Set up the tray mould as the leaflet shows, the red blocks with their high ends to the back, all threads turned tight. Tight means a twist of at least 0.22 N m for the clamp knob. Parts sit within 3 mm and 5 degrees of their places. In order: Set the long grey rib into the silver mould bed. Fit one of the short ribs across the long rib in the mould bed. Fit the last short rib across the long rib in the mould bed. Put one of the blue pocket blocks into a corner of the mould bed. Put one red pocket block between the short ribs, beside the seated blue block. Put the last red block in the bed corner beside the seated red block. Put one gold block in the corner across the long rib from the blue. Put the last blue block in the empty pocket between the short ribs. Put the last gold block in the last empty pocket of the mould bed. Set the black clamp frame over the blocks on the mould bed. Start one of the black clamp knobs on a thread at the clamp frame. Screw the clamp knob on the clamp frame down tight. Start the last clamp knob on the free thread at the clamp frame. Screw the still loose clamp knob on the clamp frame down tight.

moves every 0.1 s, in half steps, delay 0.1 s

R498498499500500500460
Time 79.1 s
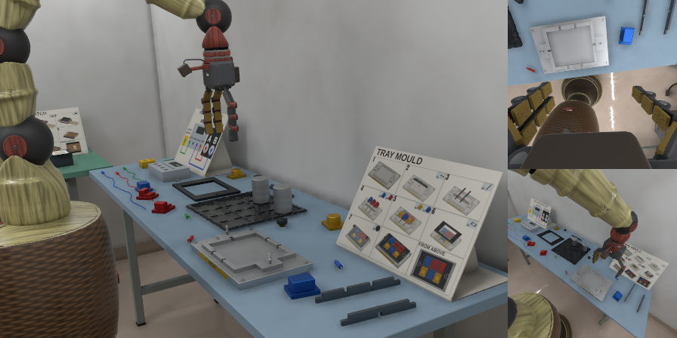C514 R476559568499600500538501407132e381446564

R507504496500500500460
R522514488500500500460
R542530479
R563548470
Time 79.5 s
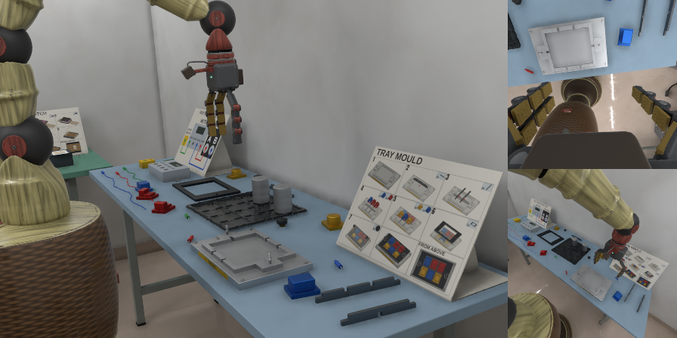C514 R479562567499600500538501407130e384447564

R579562462500502498460
R590568457500502498460
R594572454500502498460
R596572454500502498460
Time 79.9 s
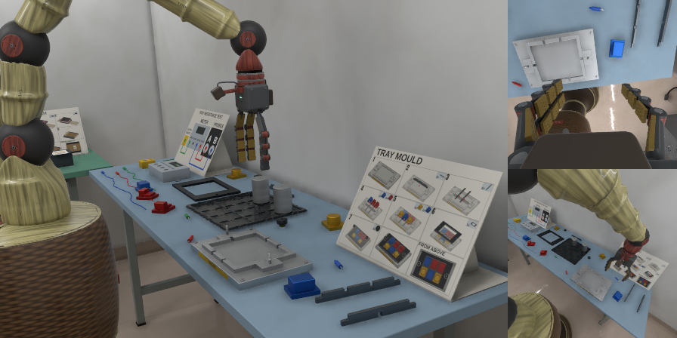C514 R497575559498600501537501407098e403453562

R596572454499504496460
R596572456499504496460
R594574456499502496460
R594574456499502496464
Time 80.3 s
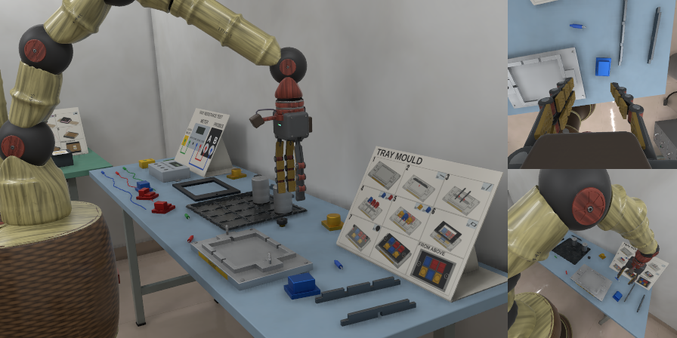C514 R517591550498600501535502406062e425466557

R593578459
R591580459499502496500
R580582464
R569582469499502496500
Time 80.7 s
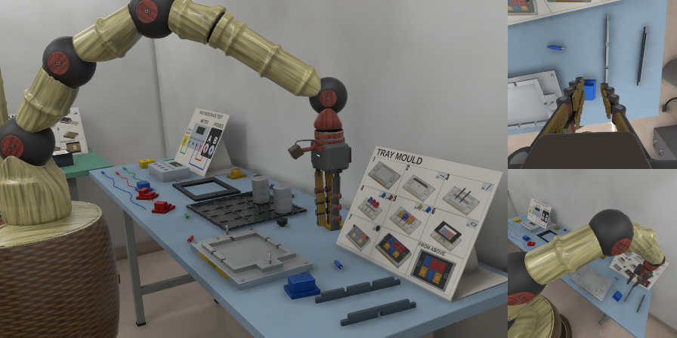C514 R537608541498600501533502406030e444485552

R552574477
R534564486
R517548492
R507534496
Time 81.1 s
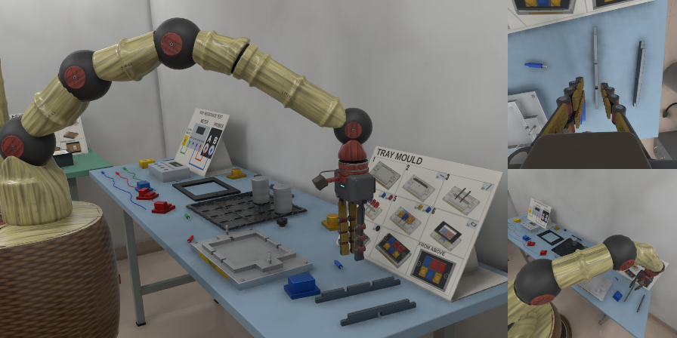C514 R547624537498600501533502406030e455502549

R502516500
hold
R496498501
R496498501
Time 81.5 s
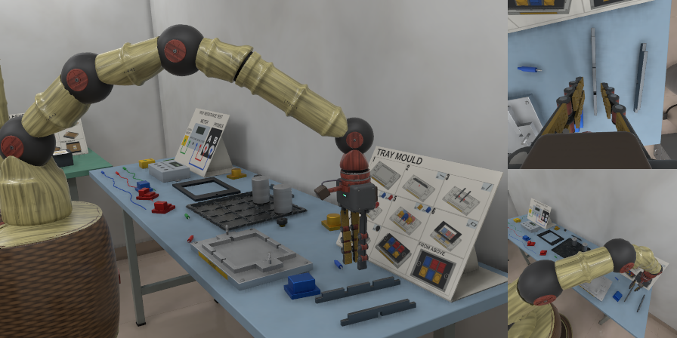C514 R548628536499600501533501406030e457505548

hold
hold
R497494503
R497492503
hold
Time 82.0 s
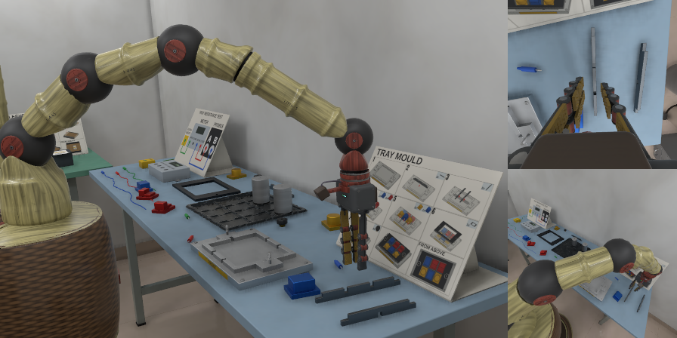C514 R548628536499600501533501406030e457505548

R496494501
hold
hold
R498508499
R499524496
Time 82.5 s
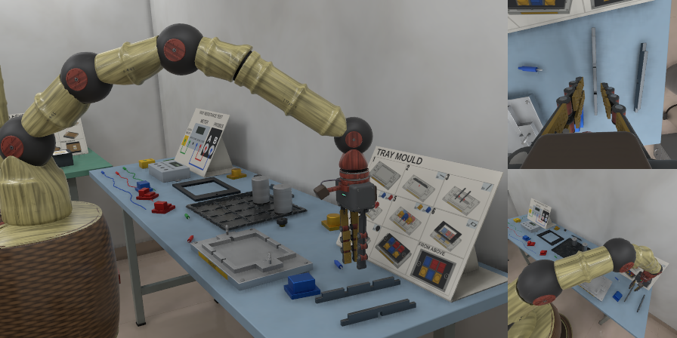C514 R548628537499600501533501406030e457505549

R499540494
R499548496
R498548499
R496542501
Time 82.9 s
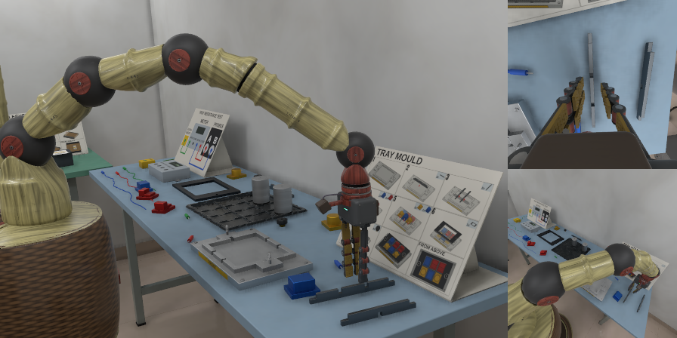C514 R548637535499600501533501406030e459510548

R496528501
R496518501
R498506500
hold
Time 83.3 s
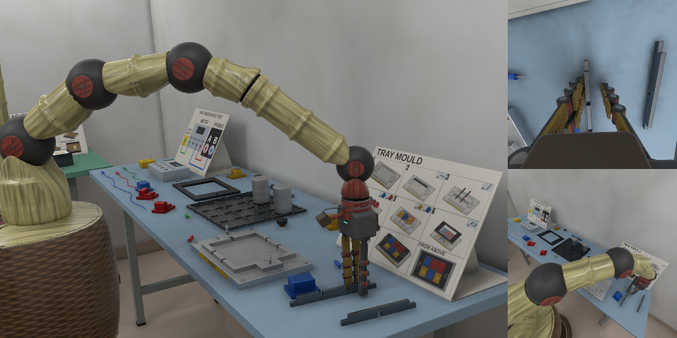C514 R548644535499600501533501406030e461515547

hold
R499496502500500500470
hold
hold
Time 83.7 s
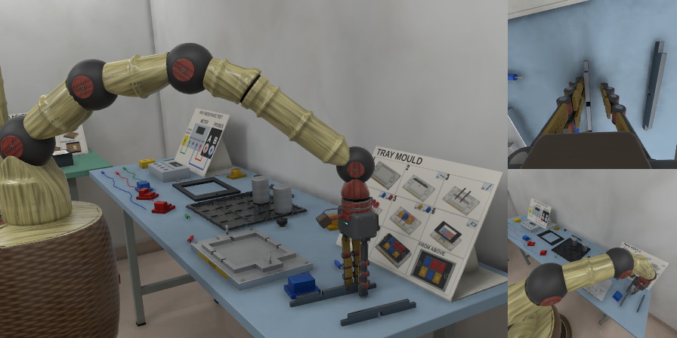C514 R548644535499600501533501406030e461515547

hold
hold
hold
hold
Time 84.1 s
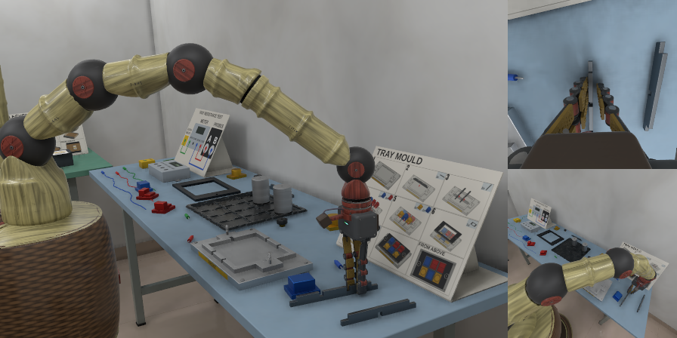C514 R548644536499600501533501406011e461515547

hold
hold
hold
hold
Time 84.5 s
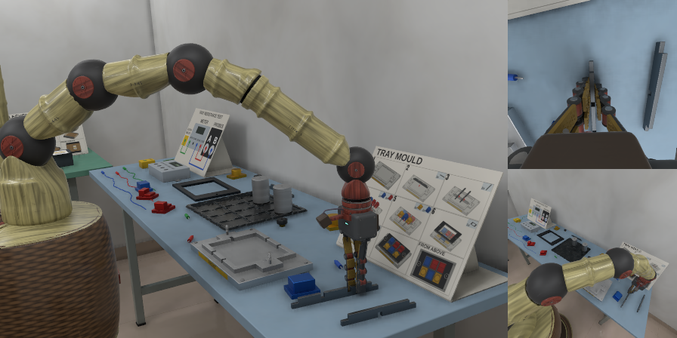C514 R548644536499600501533501405007e461515547

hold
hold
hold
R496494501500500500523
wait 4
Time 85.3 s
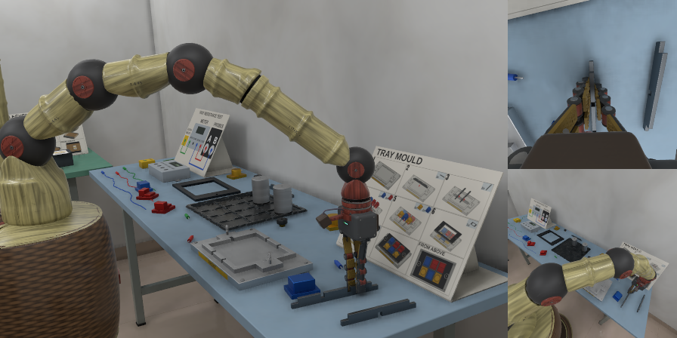C514 R548644535499600501533501405007e461515547

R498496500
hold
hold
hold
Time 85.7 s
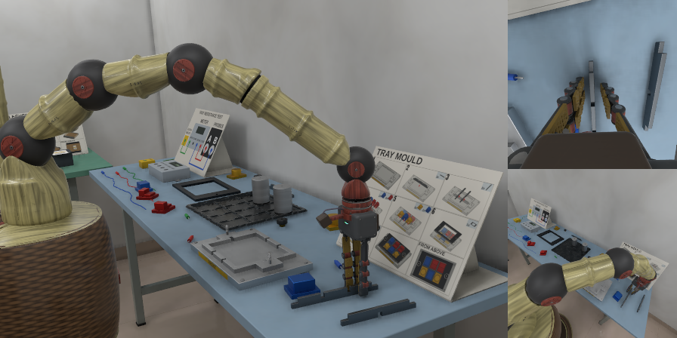C514 R548644535499600501533501405030e461515547

R496496501
R496488501
R496476501
R498460500
R496446501
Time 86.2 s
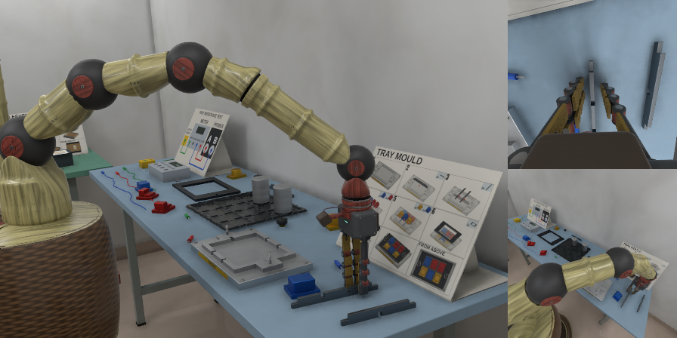C514 R548642535499600501533501405030e461514547

R496442501
R498446500
R498458500498502500500
R498468500
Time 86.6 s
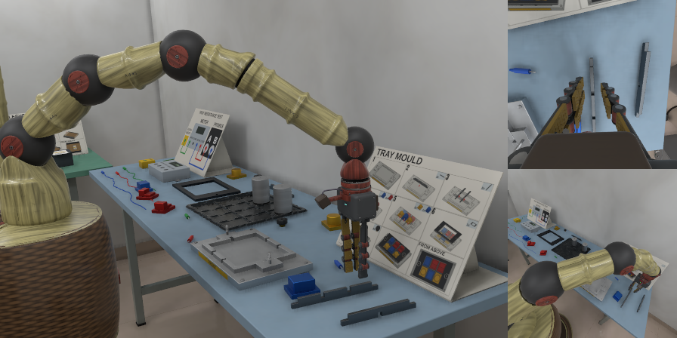C514 R548632535499600501533501406030e458508548

R497480503500500500500
hold
hold
hold
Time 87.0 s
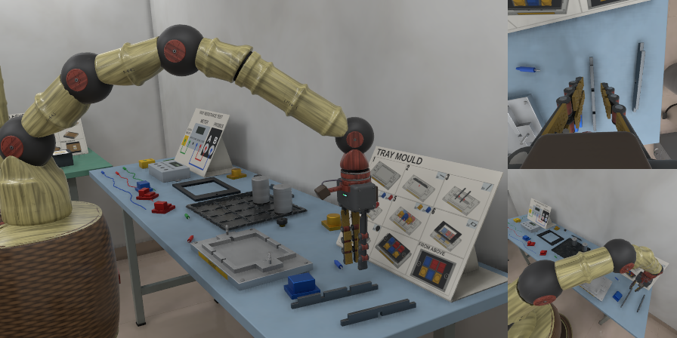C514 R548628535499600500532501405030e457505548

hold
R497496503
hold
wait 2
R478496495500500500492
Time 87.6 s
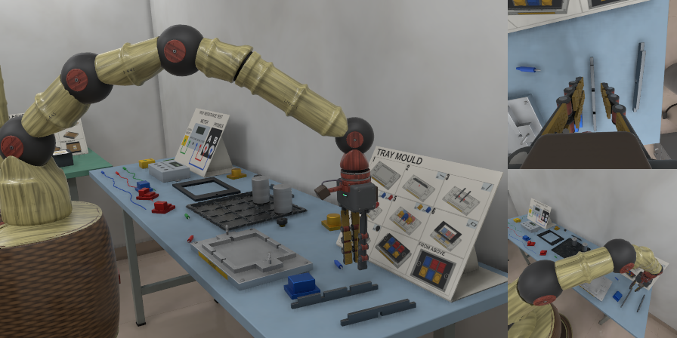C514 R548628536499600500532501405030e457505548

R458496490
R443496485
R438494484
R447496486
